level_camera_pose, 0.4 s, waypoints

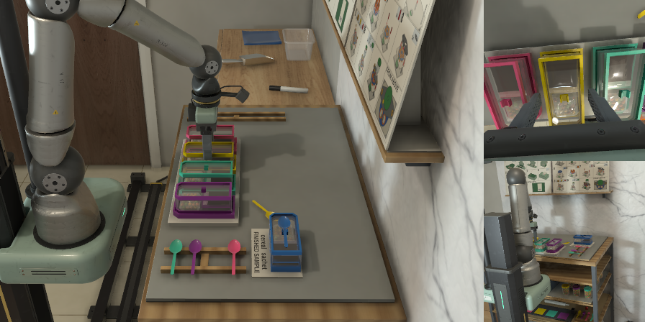R -85 719 1213, 0 100 0, -1 0 -100, 73. Base. Camera 799, 0 53 85, 100 0 0
R479680553500600500499500400073 B500500500

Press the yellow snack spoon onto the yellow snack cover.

R481672550500600500514500401073
